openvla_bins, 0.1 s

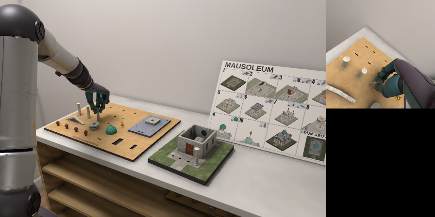R -271 5 1056, 0 92 40, 51 -34 79, 2, tips 15 37 124, 24 53 126, 6 55 125, -10 40 65, -22 39 59. Base. Camera 486, 0 -92 -40

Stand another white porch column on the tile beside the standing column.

128 126 127 128 128 128 0 128 129 128 128 128 128 128 128 128 128 128 128 128 128 128 128 128 128
